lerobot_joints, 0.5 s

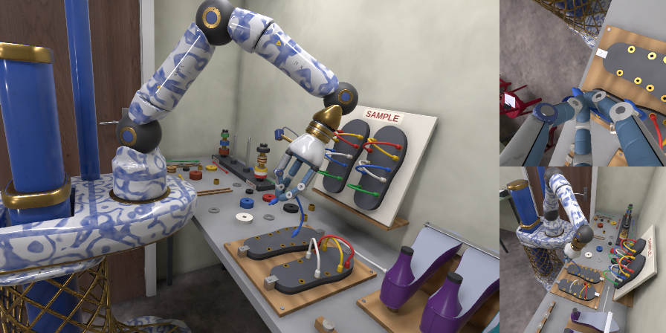R joints 40 29 1 92 -13 84 -24, 323 -291 209, -46 9 -88, 87 -16 -47, 0, tips 0 -1 146, 7 5 149, -7 4 149. Torso joints 534. Base. Camera -59 -765 451, 50 82 -29, 86 -49 9
{"j1.pos": 40.3, "j2.pos": 29.3, "j3.pos": 0.7, "j4.pos": 92.3, "j5.pos": -13.1, "j6.pos": 83.5, "j7.pos": -24.4, "grip.pos": 0, "thumb_x.pos": 0.0, "thumb_y.pos": -1.2, "thumb_z.pos": 146.4, "index_x.pos": 6.6, "index_y.pos": 4.5, "index_z.pos": 149.1, "middle_x.pos": -6.9, "middle_y.pos": 4.5, "middle_z.pos": 148.6, "t1.pos": 533.9, "forward.pos": 0.0, "left.pos": 0.0, "turn_left.pos": 0.0}

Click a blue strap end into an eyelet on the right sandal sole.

{"j1.pos": 43.0, "j2.pos": 25.6, "j3.pos": 4.8, "j4.pos": 98.0, "j5.pos": -18.5, "j6.pos": 69.1, "j7.pos": -45.0, "grip.pos": 45, "thumb_x.pos": 0.0, "thumb_y.pos": 33.9, "thumb_z.pos": 116.0, "index_x.pos": -38.3, "index_y.pos": -21.6, "index_z.pos": 96.4, "middle_x.pos": 37.0, "middle_y.pos": -21.4, "middle_z.pos": 97.9, "t1.pos": 533.8, "forward.pos": 0.0, "left.pos": -0.1, "turn_left.pos": 0.0}
